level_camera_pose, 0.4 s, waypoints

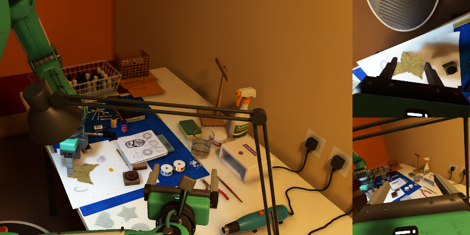R 71 501 561, 14 7 99, 99 -10 -13, 110. L -254 805 909, 0 100 0, 5 0 100, 68. Camera 845, 6 54 84, 99 -11 0
R518625390514507599599490487110 L436701477500600500505500600068

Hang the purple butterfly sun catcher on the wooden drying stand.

L437708478
